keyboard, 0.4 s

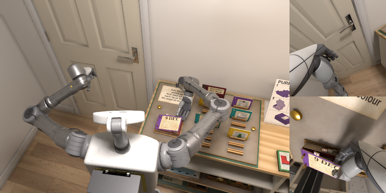R 124 1430 978, -53 10 -84, 22 97 -2, 17, tips 16 34 135, 25 67 135, 7 69 135, -11 68 131. L -412 1233 1128, 0 100 0, -15 0 -99, 104, tips 9 10 133, 25 -112 135, 7 -113 135, -11 -113 131. Base. Camera 1523, -5 78 63, 100 6 0

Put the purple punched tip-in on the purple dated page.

R> d14 r28 w41 i4 q1 l1 x1 middle 0 -1 0 L> f1 w1
